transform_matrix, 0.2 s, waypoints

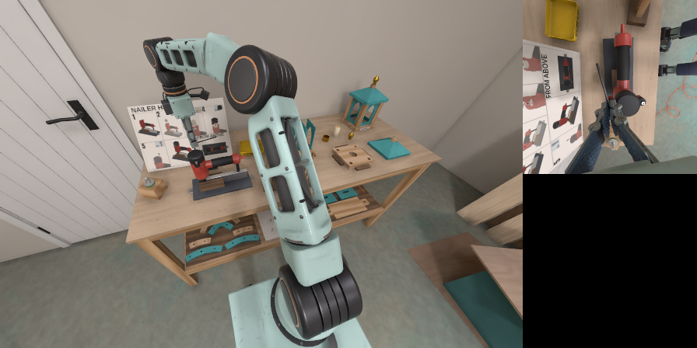R 590 196 224, 0 0 -100, -97 -23 0, 3. Base. Camera -3 111 616, 66 -20 -72, -30 -96 0
matrix: 0.229 -0.973 0.003 0.590 -0.973 -0.229 -0.001 0.196 0.002 -0.003 -1.000 0.224; gripper: 0.003
base: 0.000 0.000 0.000

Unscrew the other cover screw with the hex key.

matrix: 0.666 -0.746 0.002 0.591 -0.746 -0.666 0.000 0.197 0.001 -0.002 -1.000 0.223; gripper: 0.000
